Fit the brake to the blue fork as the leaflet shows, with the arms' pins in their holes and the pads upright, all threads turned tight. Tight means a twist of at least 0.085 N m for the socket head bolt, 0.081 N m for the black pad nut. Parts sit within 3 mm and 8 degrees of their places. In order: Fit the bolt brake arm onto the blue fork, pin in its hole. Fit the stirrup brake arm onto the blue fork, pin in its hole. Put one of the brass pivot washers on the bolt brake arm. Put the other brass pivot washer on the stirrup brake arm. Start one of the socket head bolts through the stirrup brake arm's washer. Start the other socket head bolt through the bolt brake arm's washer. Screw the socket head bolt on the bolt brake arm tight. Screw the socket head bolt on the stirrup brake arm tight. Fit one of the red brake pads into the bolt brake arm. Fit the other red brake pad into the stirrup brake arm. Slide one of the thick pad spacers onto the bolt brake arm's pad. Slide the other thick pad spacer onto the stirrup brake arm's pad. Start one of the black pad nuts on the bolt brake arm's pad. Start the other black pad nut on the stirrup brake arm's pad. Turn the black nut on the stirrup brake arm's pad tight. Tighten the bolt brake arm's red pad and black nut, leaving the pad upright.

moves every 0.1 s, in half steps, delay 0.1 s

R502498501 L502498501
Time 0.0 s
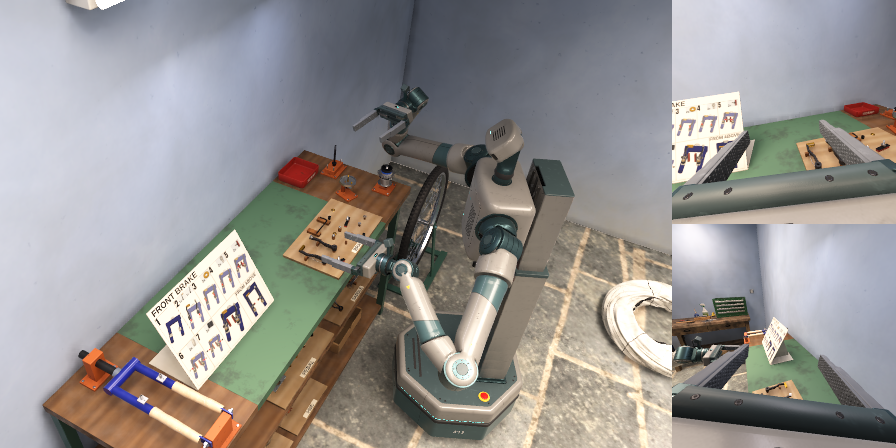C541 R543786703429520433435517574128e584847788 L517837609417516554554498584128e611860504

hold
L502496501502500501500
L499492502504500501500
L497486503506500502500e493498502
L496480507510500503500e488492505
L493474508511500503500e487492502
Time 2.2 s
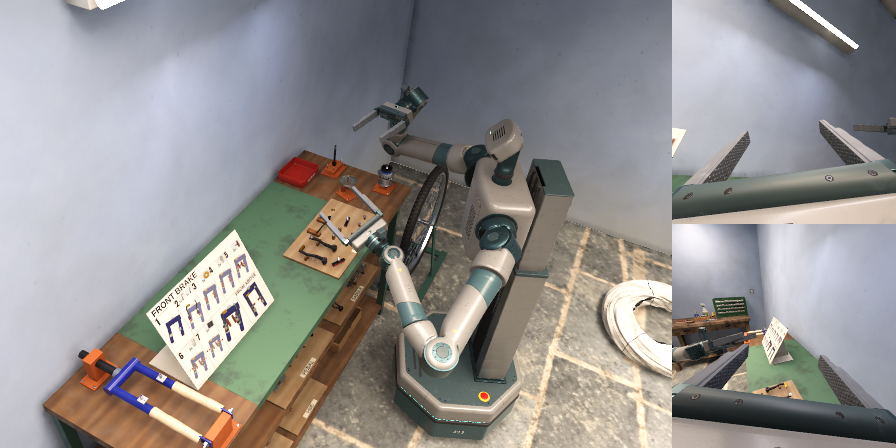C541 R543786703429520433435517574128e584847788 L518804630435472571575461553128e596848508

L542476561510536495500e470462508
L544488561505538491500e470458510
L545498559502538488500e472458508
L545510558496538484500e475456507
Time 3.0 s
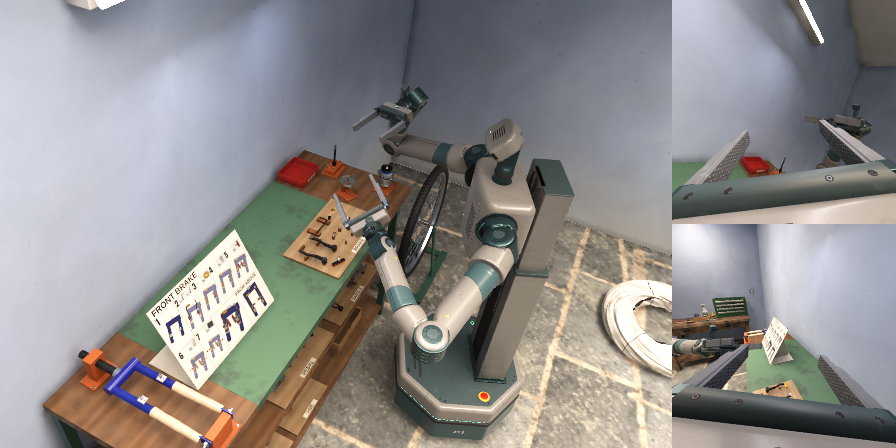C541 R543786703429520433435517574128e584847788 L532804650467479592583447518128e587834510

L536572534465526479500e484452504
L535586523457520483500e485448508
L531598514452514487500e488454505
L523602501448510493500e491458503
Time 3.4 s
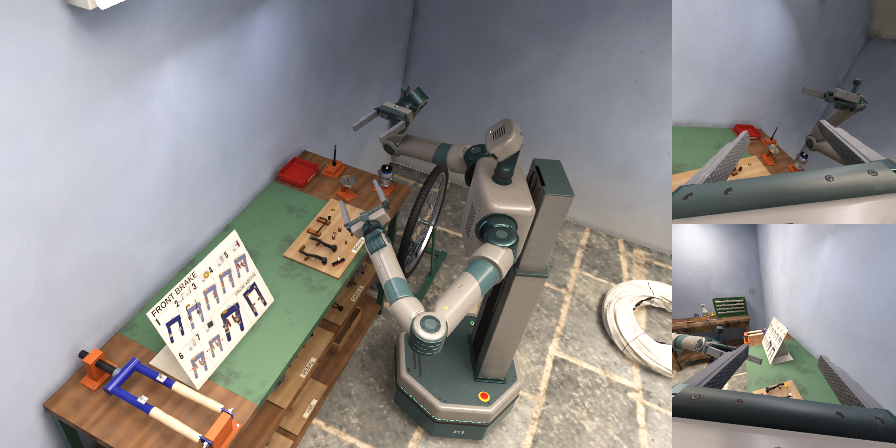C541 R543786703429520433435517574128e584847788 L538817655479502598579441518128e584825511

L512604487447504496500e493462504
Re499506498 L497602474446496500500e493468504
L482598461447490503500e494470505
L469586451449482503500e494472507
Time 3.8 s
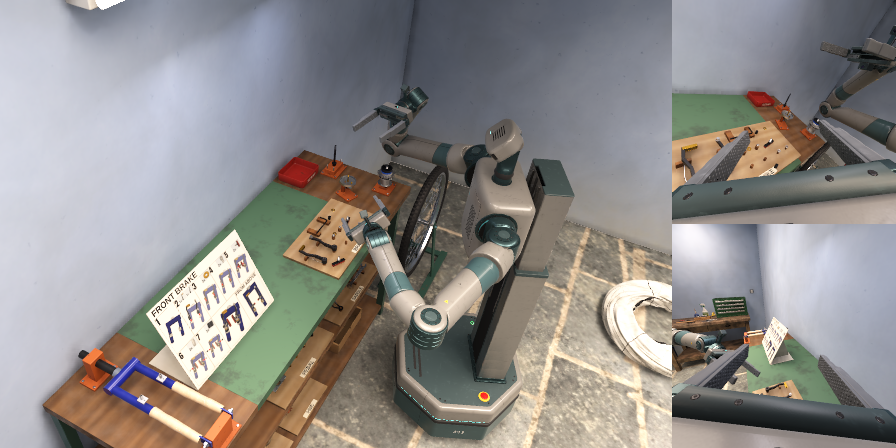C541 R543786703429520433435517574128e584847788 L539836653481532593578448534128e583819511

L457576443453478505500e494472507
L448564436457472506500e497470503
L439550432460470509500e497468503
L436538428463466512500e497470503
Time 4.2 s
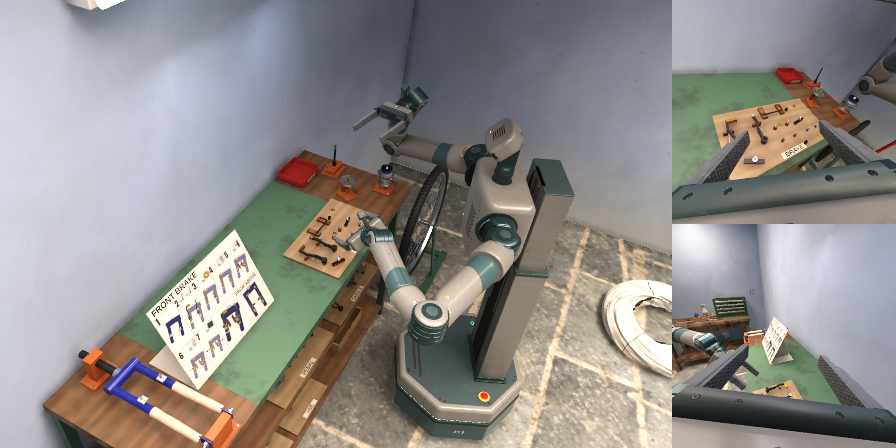C541 R543786703429520433435517574128e584847787 L531849643468555578574462556128e583814512

L432522427469466514500e496474505
L434510428473464515500e497474503
L436500428477464514500e497478503
L441492432481466515500e496482505
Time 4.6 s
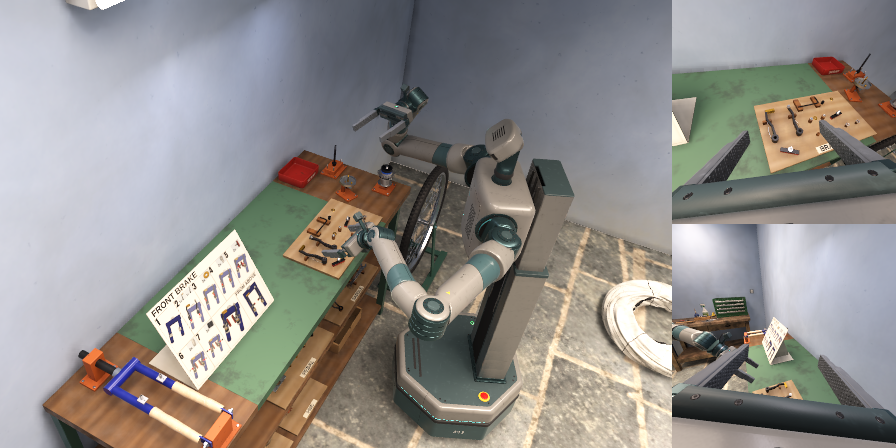C541 R543786703429520433435517574128e584847787 L519853631450564558562480576128e583809512

L444486437485468516500e496482505
L449480441488470517500e499484502
L455478447490472518500e500484500
L462474453493476517500e499488502
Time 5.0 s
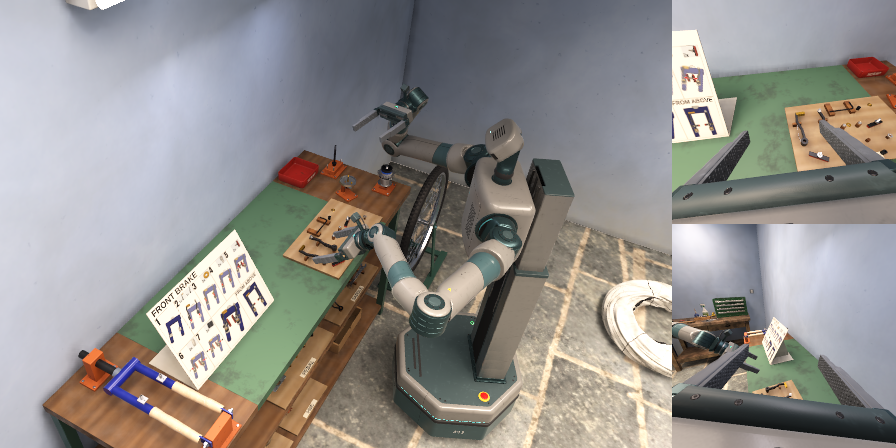C541 R543786703429520433435517574128e584847787 L509851620435563542548492587128e583806512

L468474459493478515500e497490503
L473476465497482511500e499490502
L479480473497486510500e500490500
L485484479500490508500
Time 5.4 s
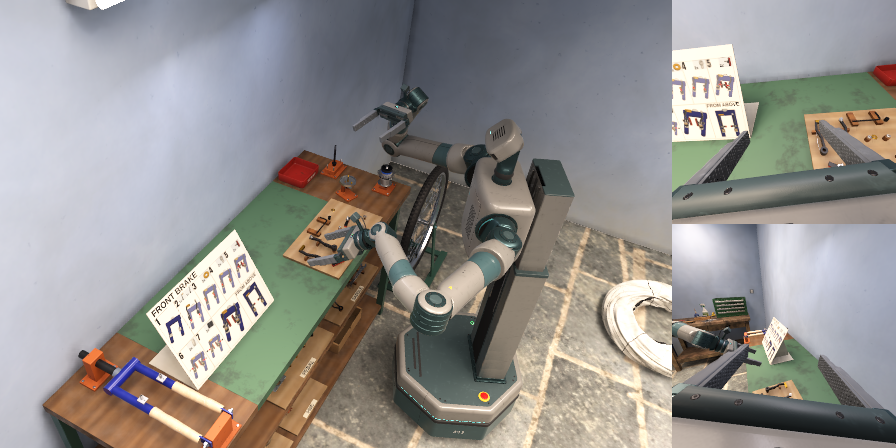C541 R543786703429520433435517574128e584847787 L503847613425558531537498593128e583804512

L491488487498492506500
hold
hold
hold
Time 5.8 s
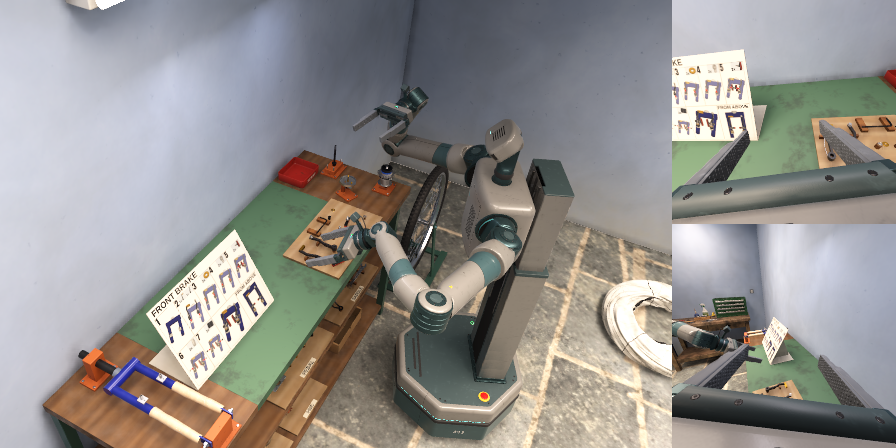C541 R543786703429520433435517574128e584847787 L501845611422556528533500594128e583803512

L502498499
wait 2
R502498499
R501500496 L502498501
R497502491502500499500e499494502
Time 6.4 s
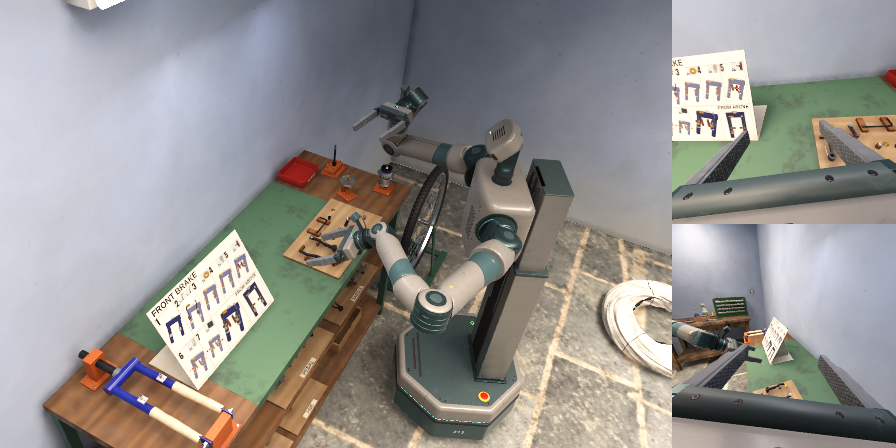C541 R543786703429520433435517574128e584847787 L501845610422556527533500594128e583803512

R494502486e499488502
R489504480503502497500e500480506
R487506475504502495500e496478505
R481510473506504495500e494476505
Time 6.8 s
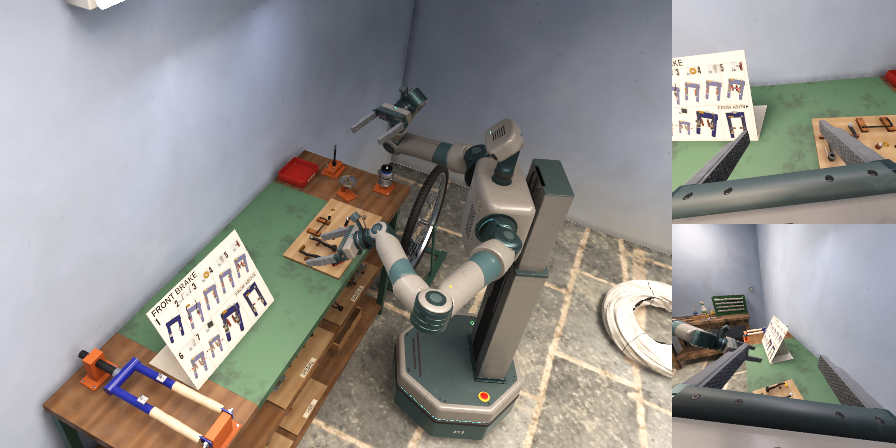C541 R541787701429522433435517574128e584845788 L501845611422556527533500594128e583803512

R478514470506504495500e496472505
R476518468506504493500e494472505
R474522467506504493500e500464508
R471526466508506494500e498462508
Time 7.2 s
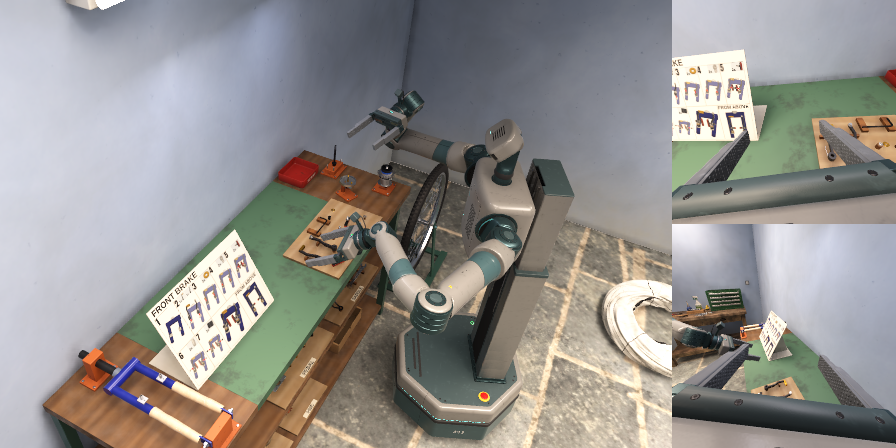C541 R537790695428527436438517576128e583840789 L501845611422556527533500594128e583803512

R468532467509506492500e501456511
R465536471509508492500e501456511
R464542474509510492500e503456511
R463548478511510493500e503458511
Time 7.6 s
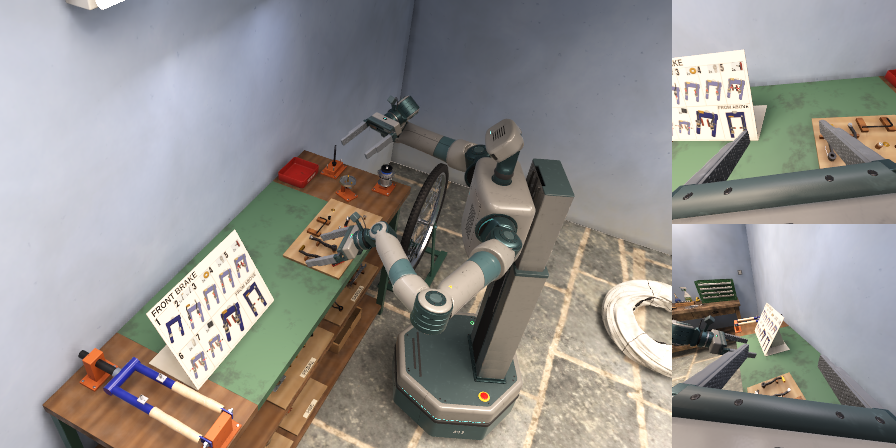C541 R531796690427534440442516580128e583832791 L501845610422556527533500594128e583803512

R461554484511512493500e507452512
R461558492511512493500e511452514
R461560499511512493500e512452514
R460564507511512493500e514454515
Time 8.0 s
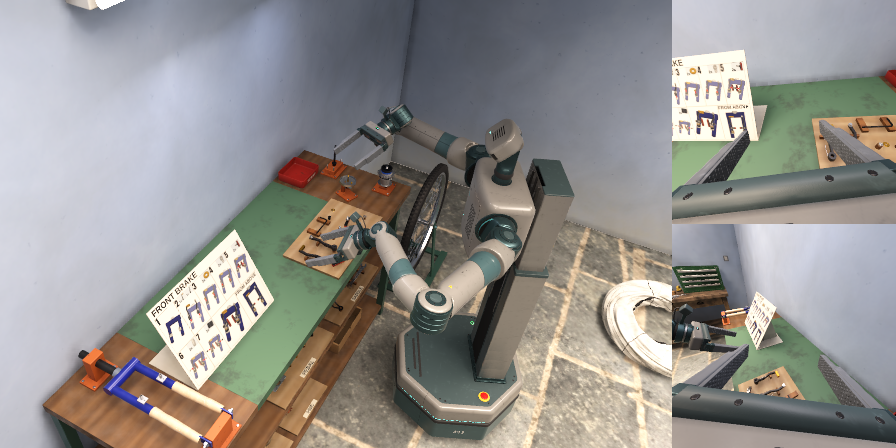C541 R523805687425540448448513585128e583824793 L501845610422556527533500594128e583803512

R461568513510514495500e514458515
R462570522512514495500e515460513 Le497502503
R464568529510514495500e517460512
R469568534510514495500e519462514
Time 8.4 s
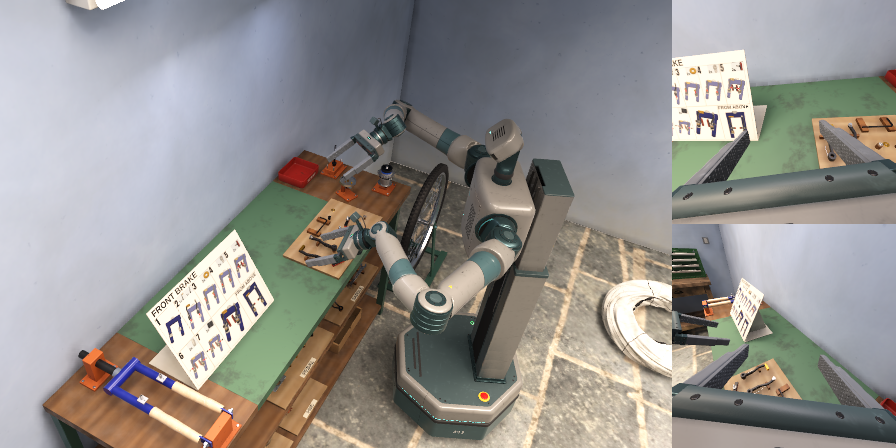C541 R516817689422546457456509589128e586816795 L501845610422556527533500594128e583803512

R471566541510514495500e521464515
R474562544510514495500e517466512
R478562546508514494500e517470512
R479558548507514496500e517474512
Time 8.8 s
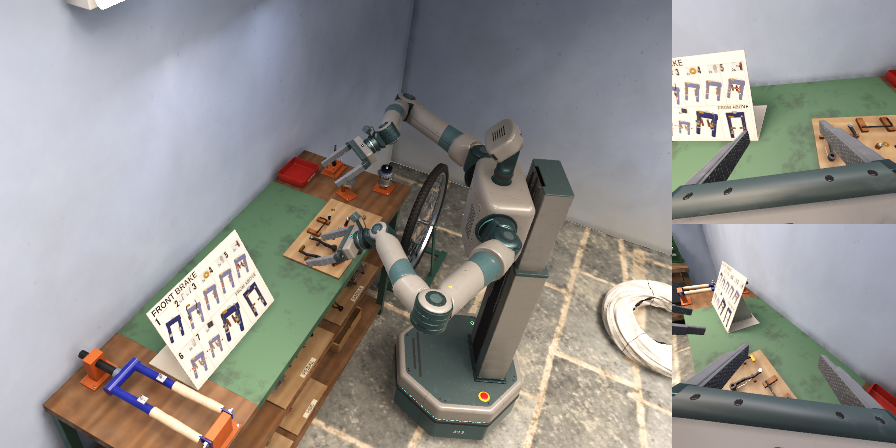C541 R510829696421551466464505593128e590810798 L501845611422556527533500594128e583803512

R484554547507512496500e517476512
R486548546507510496500e514484508
R491542543505508497500e516486509
R493538538503508497500e514486508
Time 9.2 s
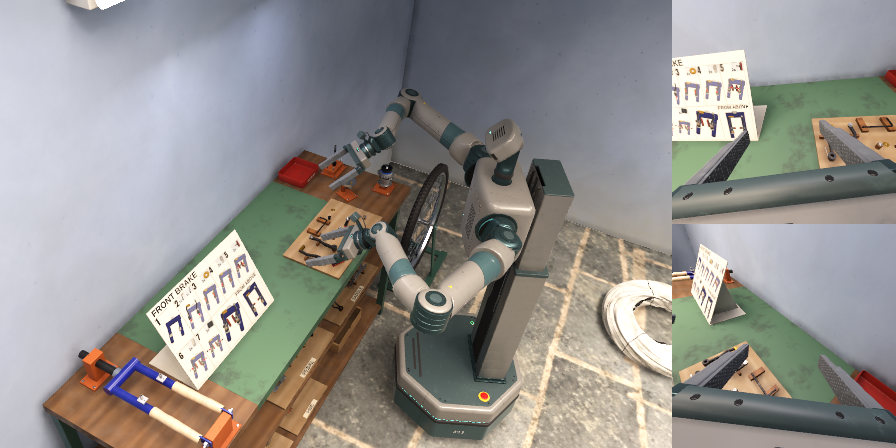C541 R507838704420554474470502595128e593806800 L501845611422556527533500594128e583803512

R496530534503508497500e511486505
R496524526e508486502
R497518522502504499500
R500512515
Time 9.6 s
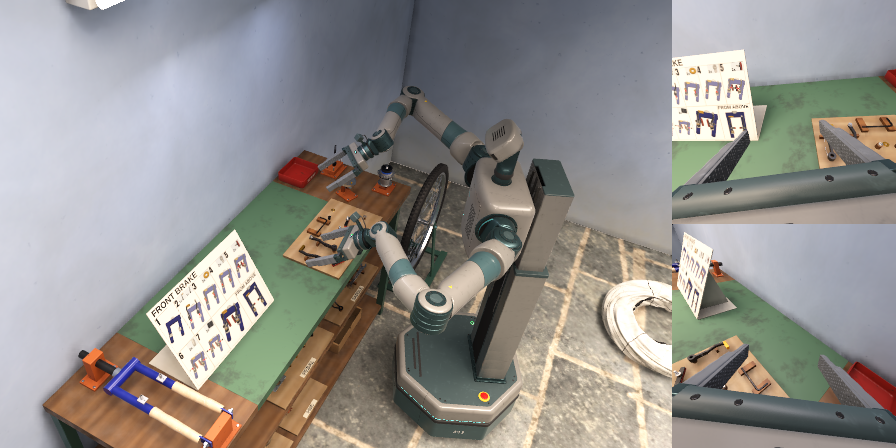C541 R506844710420556478474501597128e596803802 L501845611422556527533500594128e583803512

R502504509502502501500
hold
hold
hold
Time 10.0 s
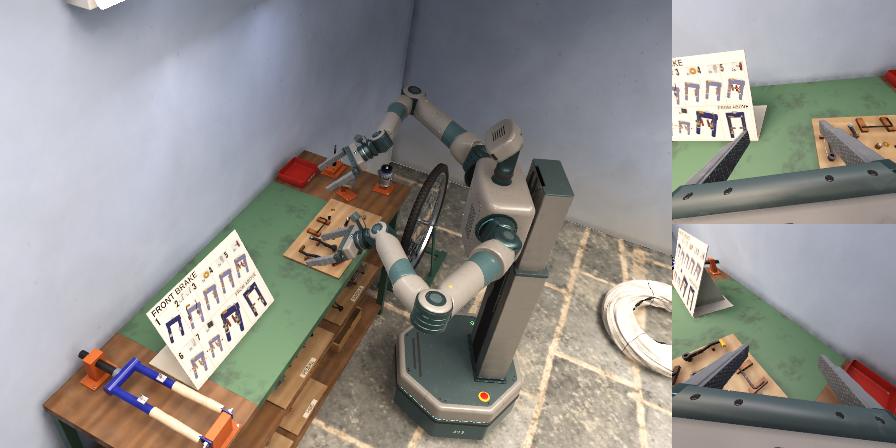C541 R506845711420556479475500597128e596803802 L501845611422556527533500594128e583803512

hold
hold
R504496499
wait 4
B500502498
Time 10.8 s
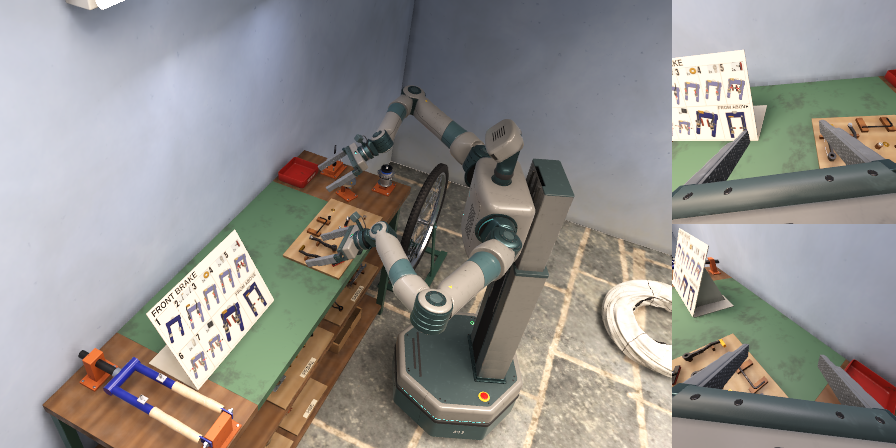C541 R506845711420556479475500597128e596803802 L501845611422556527533500594128e583803512

B500508493
B501517486
B501525479
B501533473
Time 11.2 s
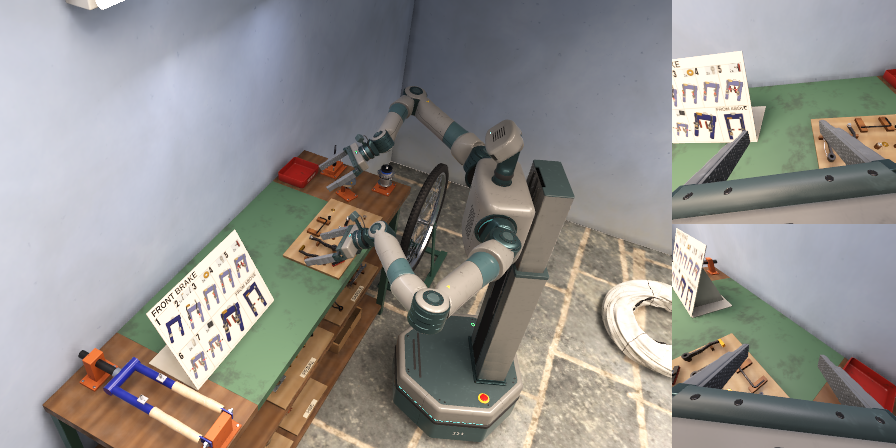C541 R507845712419556481477500597128e599803800 L500845612422556529535500594128e580803511

B502541466
B503549460
B504555454
B504560450
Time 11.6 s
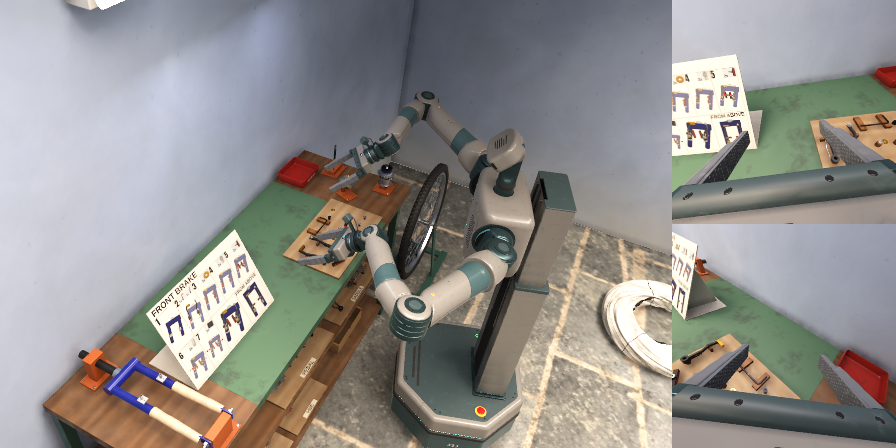C541 R512845711418556488486500599128e611803790 L495845611425556536544500590128e566803504

B505564446
B505568443
B505572440
B505574438
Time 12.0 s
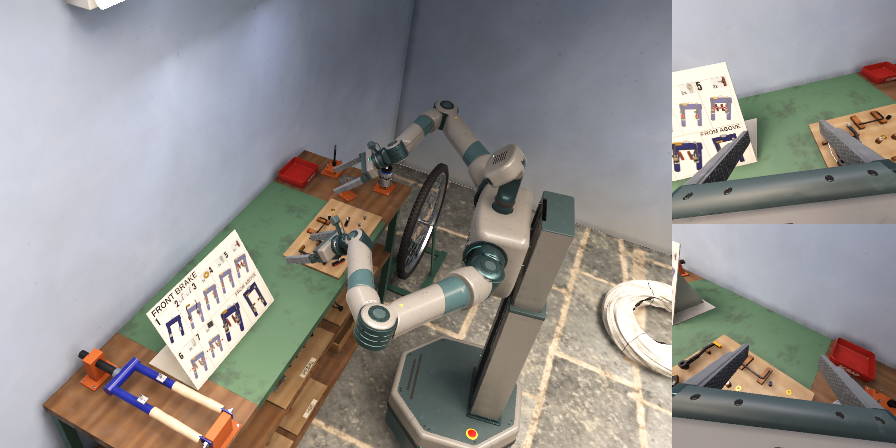C541 R518845708417556501501500600128e629803772 L487845612432556547557500582128e540803496

B506575437
B506574438
B506573439
B506571440
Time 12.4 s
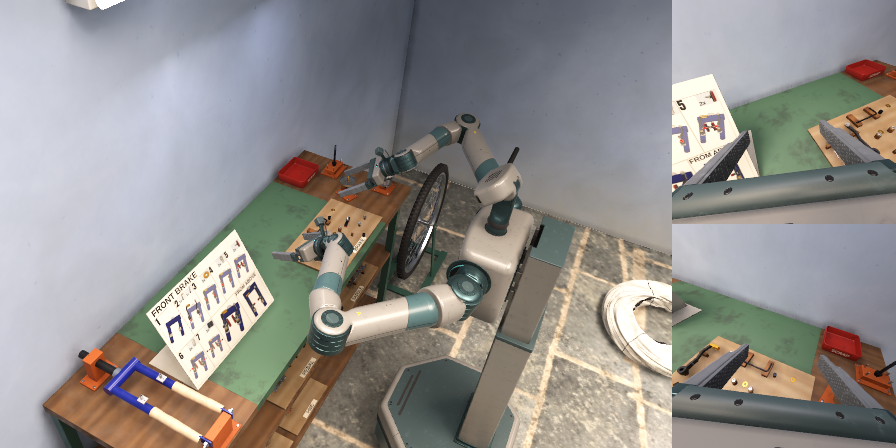C541 R526845704418556516519500598128e646803747 L478845615441556558571500571128e510803491

B505569442
B504565446
B504560450
B504554455
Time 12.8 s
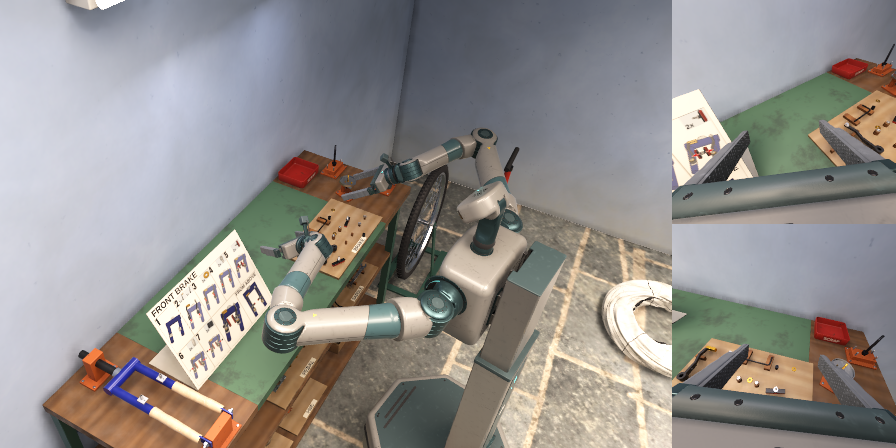C541 R532845699422556529535500594128e658803722 L470845619452556567581500558128e481803492

B503547460
B502540466
B502532472
B501525479
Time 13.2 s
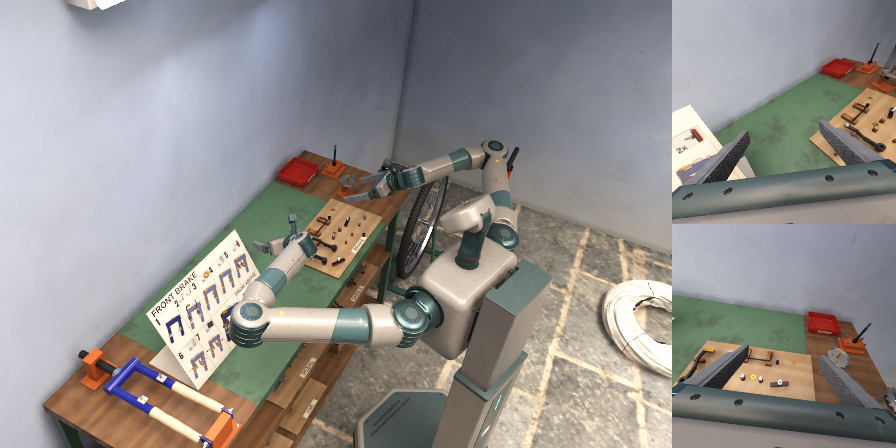C541 R535845695426556538546500589128e663803703 L464845623460556573588500548128e460803496

B500516487
B500508494
hold
hold
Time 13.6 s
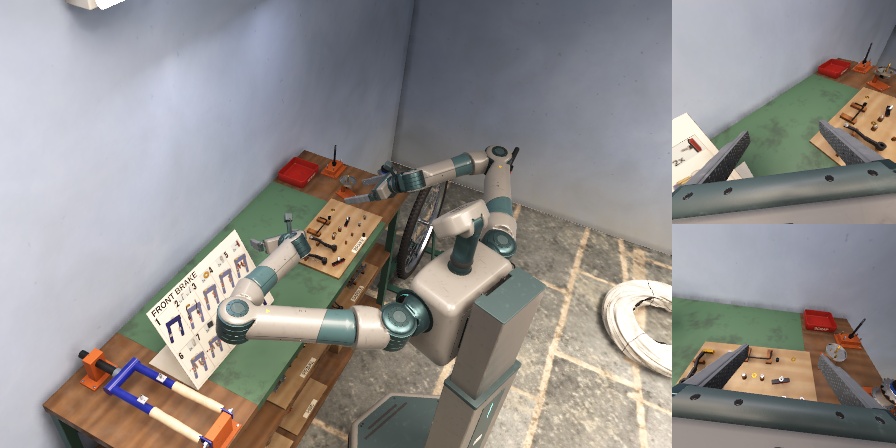C541 R537845693428556542550500587128e665803696 L463845625464556574590500544128e453803498

hold
hold
hold
L501468498
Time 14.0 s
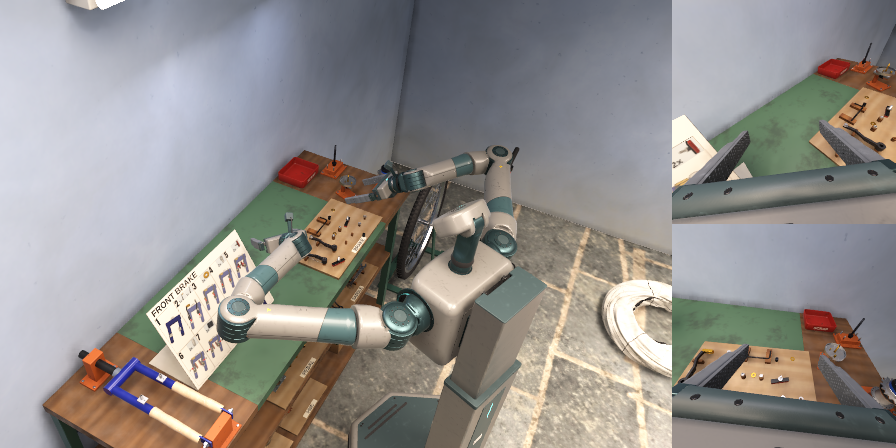C541 R537845694428556541550500587128e665803696 L463845625463556574590500544128e453803498

L502436499
L508394502500498500500e510442509
L522378504498492499474e512424529
L557392517497478497500e516406584
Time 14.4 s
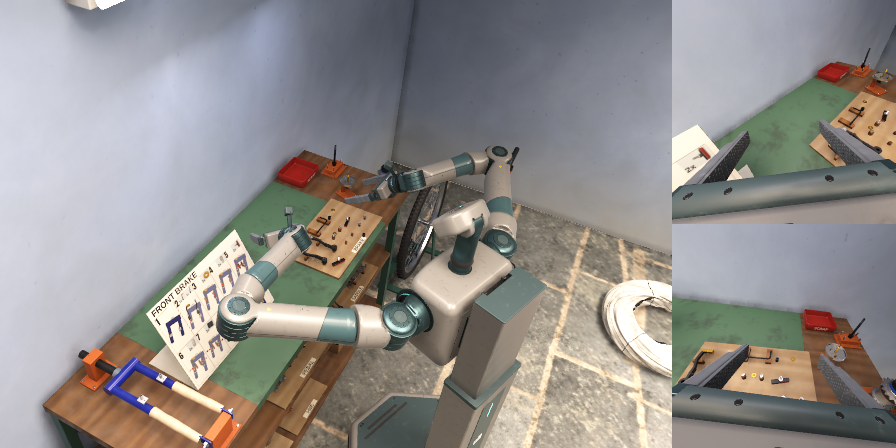C541 R537845694428556541550500587128e665803696 L463837625463556574590500544128e454799497

L594426528493462494460e526396648
L619466540492450491476e541398698
L631492544490446491470e564406724
L637508543490444491500e588420733
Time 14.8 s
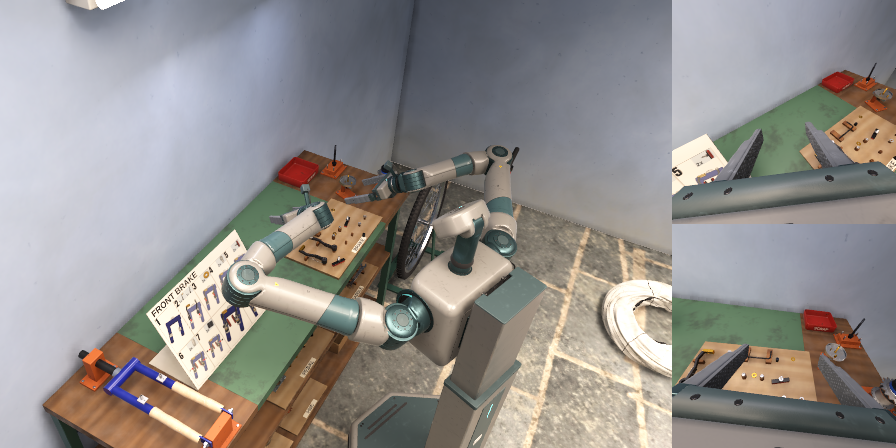C541 R537845694428556542550500587128e665803696 L476822629453560565580499560078e458782517

L638518540490444491484e609434727
L626538534490450493500e621436693
L603560525492458493500e621440652
L569584514495472496500e589472606
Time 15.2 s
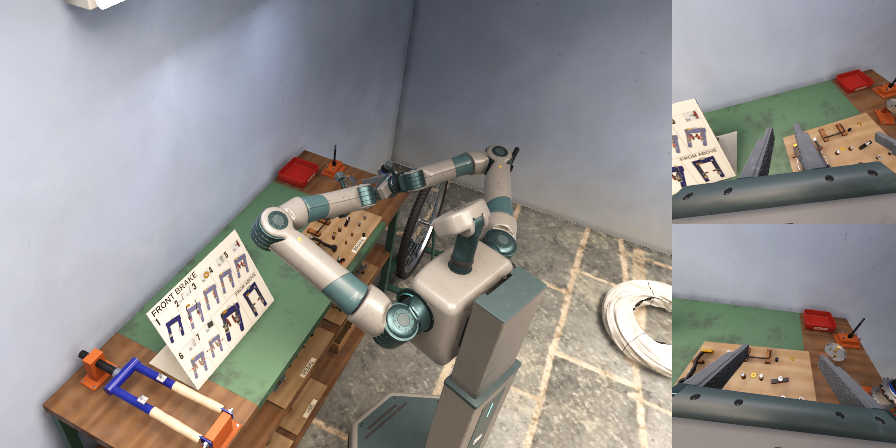C541 R537845694428556541550500587128e665803696 L499825637439566543557499582036e475769555

L538598505499482498500e548514577
L515608500e512550558
L502610499e496566547
L501610498e492572541
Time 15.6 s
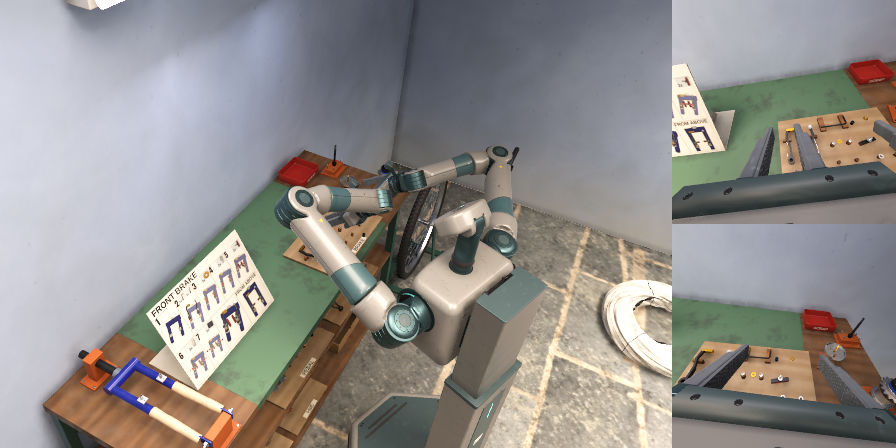C541 R537845694428556541550500587128e665803696 L508841639434568533545500589036e487767571

L503610497e492574539
L503608497e495574538
L503606497e494572534
L501590496
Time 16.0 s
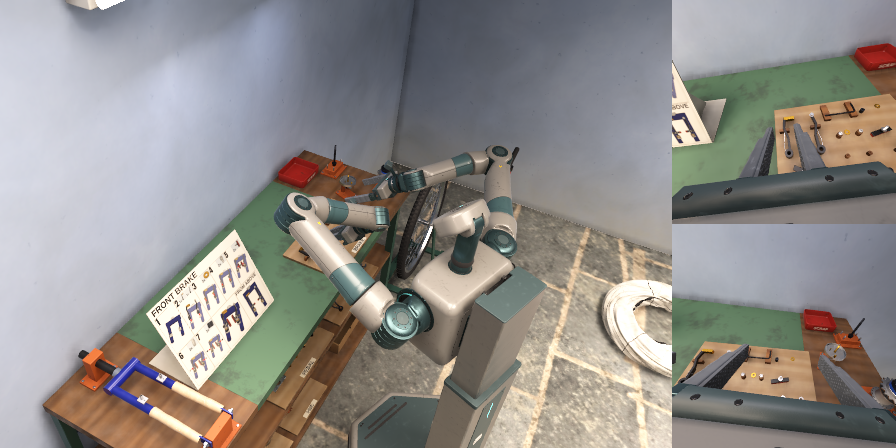C541 R537845694428556541550500587128e665803696 L508860639434568533545500589036e486779578

L501570498
L499540498
hold
hold
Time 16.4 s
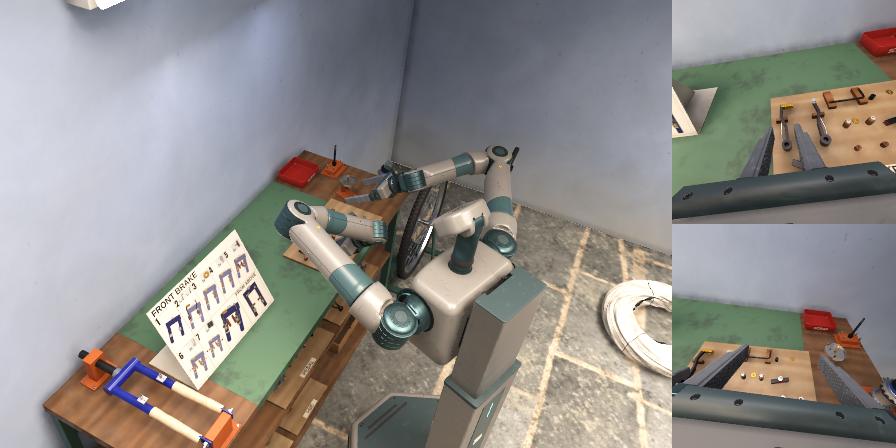C541 R537845694428556541550500587128e665803696 L508874639434568533545500589036e486789582

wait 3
L501498496
hold
L502496494
hold
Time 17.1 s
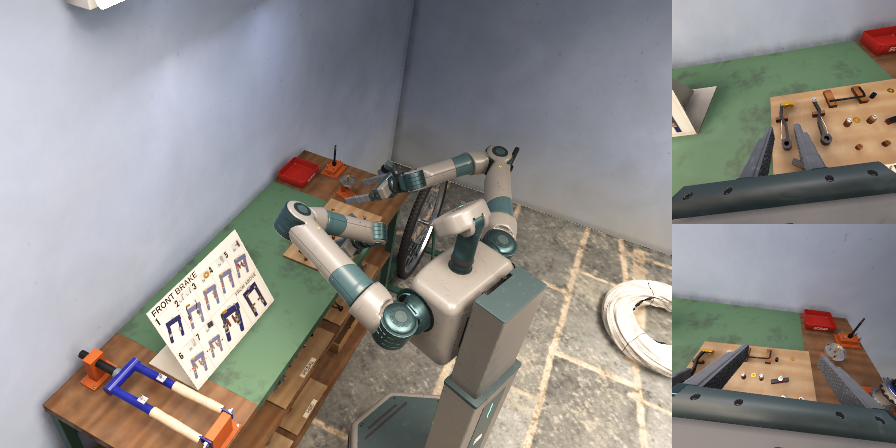C541 R537845694428556541550500587128e665803696 L508875639434568533545500589036e486789582

hold
L499498498
hold
L499508498
L500524500
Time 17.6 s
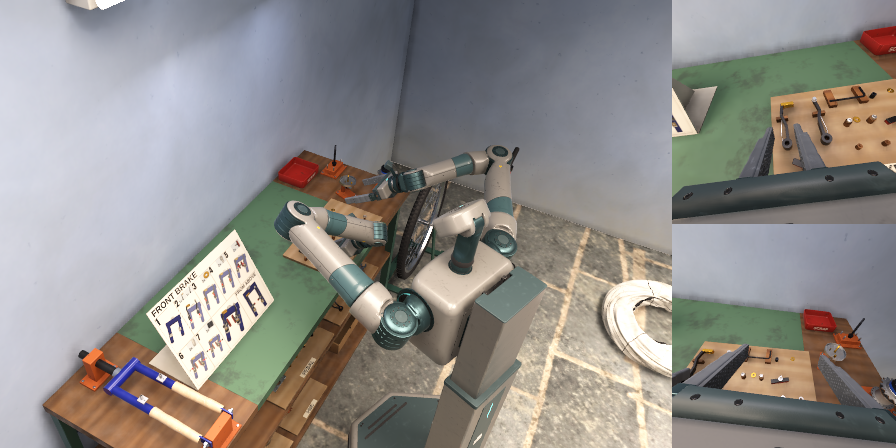C541 R537845694428556541550500587128e665803696 L508874639434568533545500589036e485789582

L500540500
L499548502499500498500
L500542500
hold
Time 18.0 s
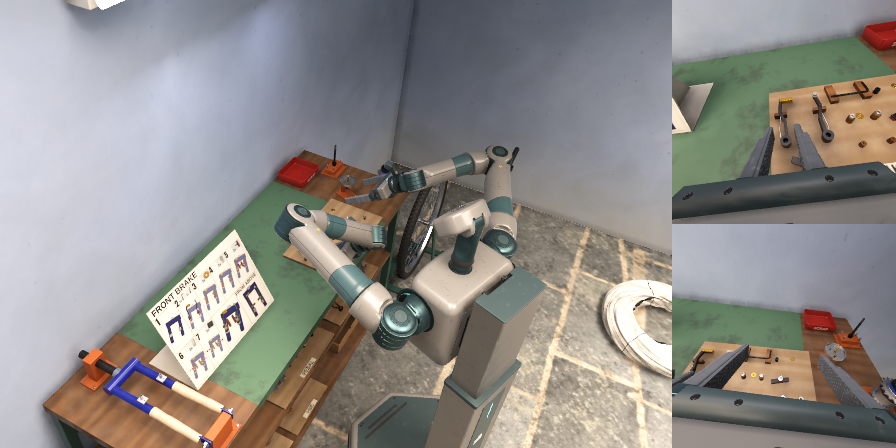C541 R537845694428556541550500587128e665803696 L508880640435568533545500589036e485794584

L501508498
hold
hold
L499498498500500500495
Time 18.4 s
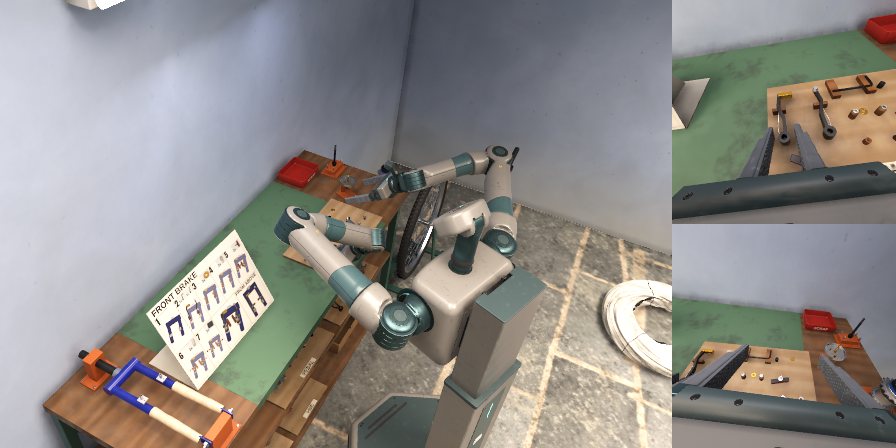C541 R537845694428556541550500587128e665803696 L508883640435569533545500589036e485796584

hold
L499498498500500500495
L501498496
L501498496502500501495
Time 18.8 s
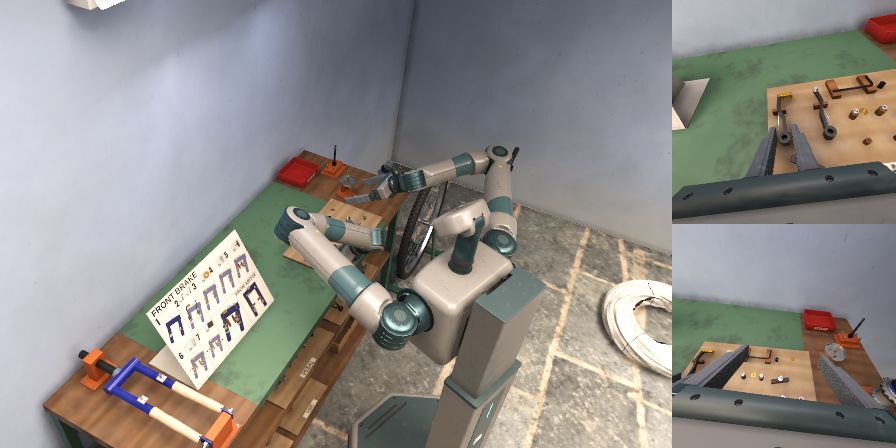C541 R537845694428556541550500587128e665803696 L508883640435569532545500589026e485796584

Le505498504
L501500498500500500495
hold
L499498498500500500500
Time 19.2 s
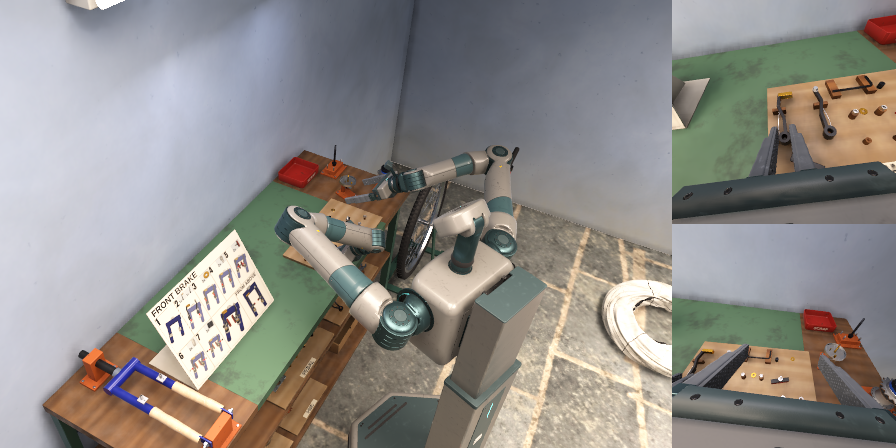C541 R537845694428556541550500587128e665803696 L508883640435569533545500589020e486796584

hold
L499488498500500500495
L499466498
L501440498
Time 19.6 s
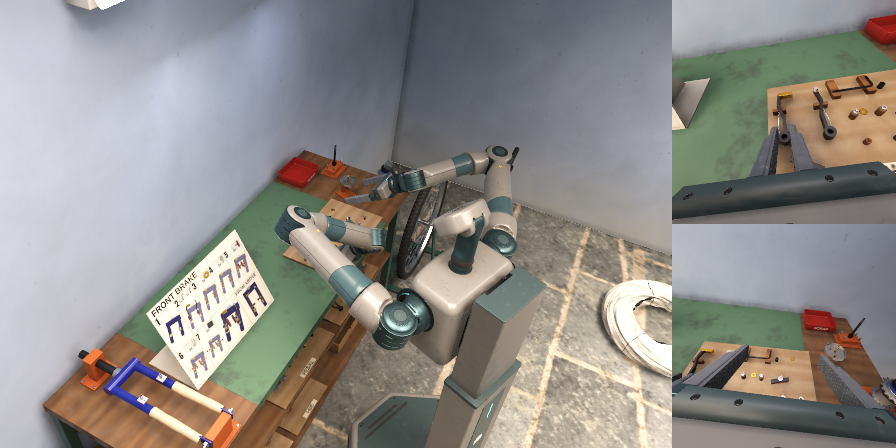C541 R537845694428556541550500587128e665803696 L508883640435569533545500589020e486796584

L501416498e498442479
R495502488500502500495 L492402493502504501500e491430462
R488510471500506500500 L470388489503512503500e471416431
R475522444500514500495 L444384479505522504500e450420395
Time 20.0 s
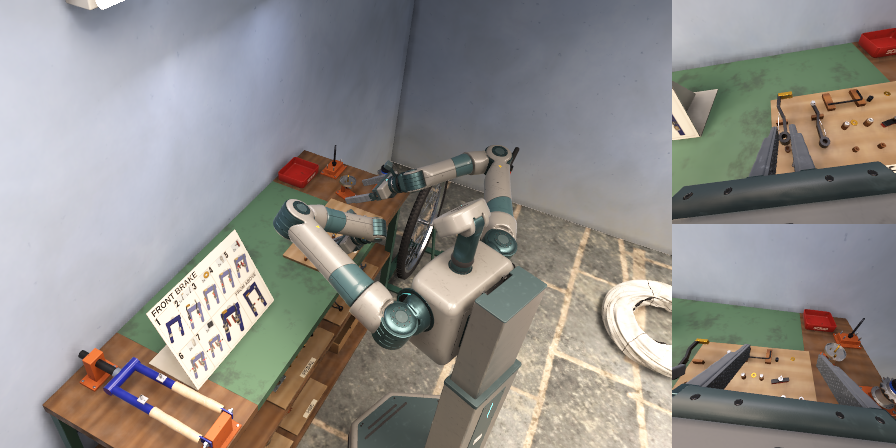C541 R537845694428556542550500586123e665803696 L507869640435568534546500589020e485787581

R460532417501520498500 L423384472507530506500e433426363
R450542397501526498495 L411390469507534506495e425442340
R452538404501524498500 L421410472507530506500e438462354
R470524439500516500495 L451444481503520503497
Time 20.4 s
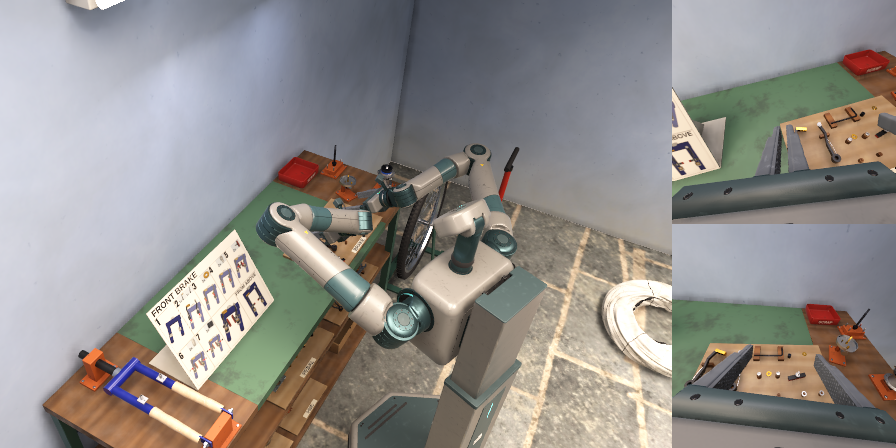C541 R530851680434556550560500580113e646804697 L494850636440565547561499579010e475773559

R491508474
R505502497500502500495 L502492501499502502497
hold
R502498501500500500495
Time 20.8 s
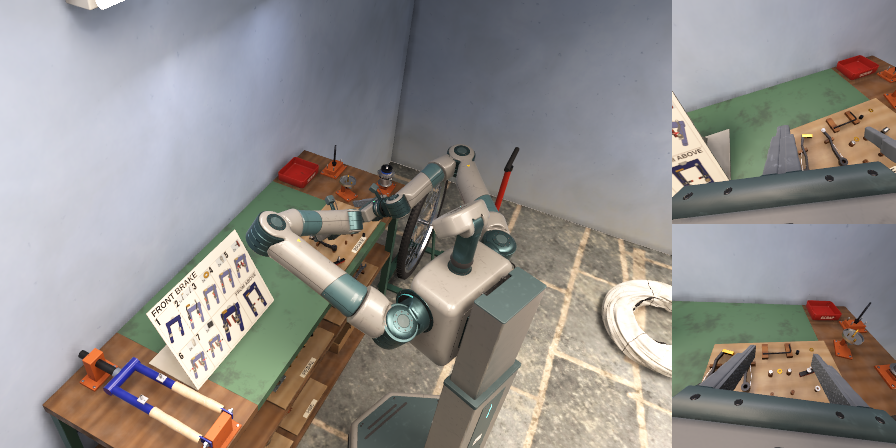C541 R528854675437556553564500577103e632805696 L490845634443564551566499575000e470771547

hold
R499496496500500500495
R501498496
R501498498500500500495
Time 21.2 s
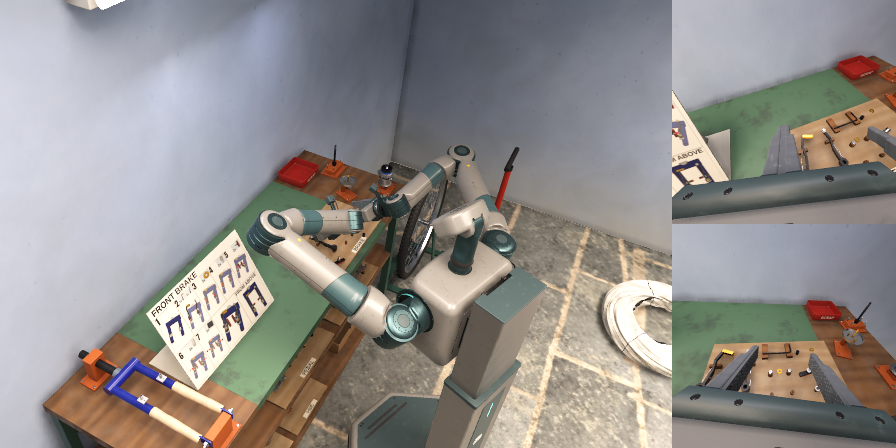C541 R528854675437556553564500577093e631805696 L490845634442564551565499576000e470771547

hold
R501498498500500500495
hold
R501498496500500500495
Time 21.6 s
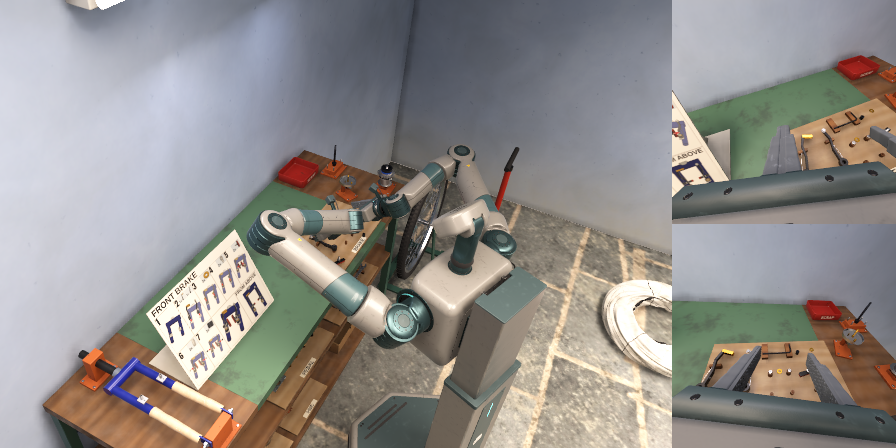C541 R528854675437556553564500577083e631805696 L490845634442564551565499576000e470771547

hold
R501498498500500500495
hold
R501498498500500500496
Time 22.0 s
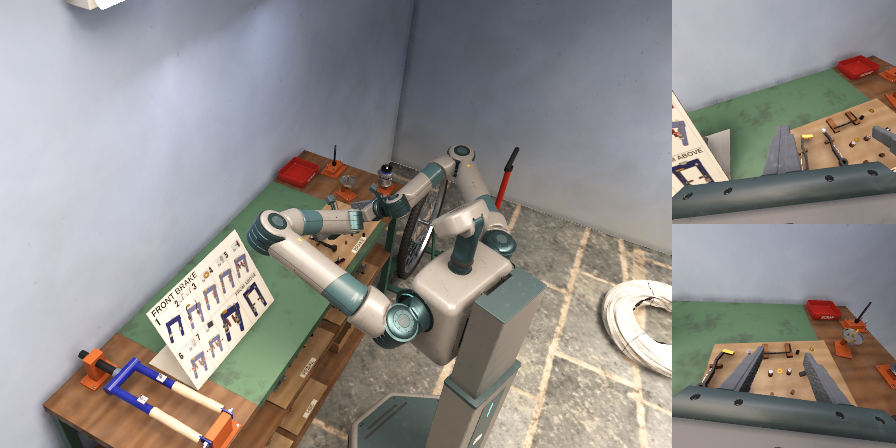C541 R528854675437557553564500577073e631805696 L490845634442564551565499576000e470771547

L504504499498510501507
L513516500495526503500
L523530501491544503509
R501498498 L533544502486562504500e464532445
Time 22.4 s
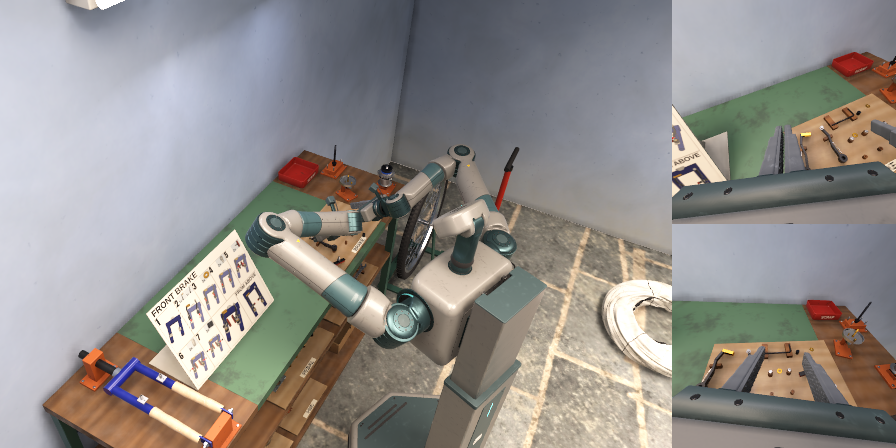C541 R528854675437557553564500577069e631805696 L491846635446565554572501570013e469771546

L539552501484574506508e463534435
L544556501484580506500e465532429
L544560499484582506511e468532432
L545562497484582506500e477526445
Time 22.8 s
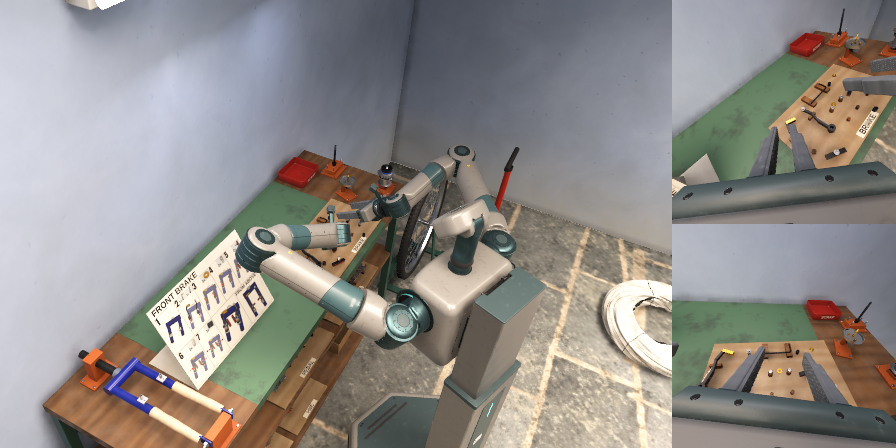C541 R528854675437557553564500577069e632805696 L498856635470569566594509534031e464776537

L541572496484574504500e481526465
L535582496486562504500e483534487
L526586497491544502500e486544506
L515578498496524501500e486550512
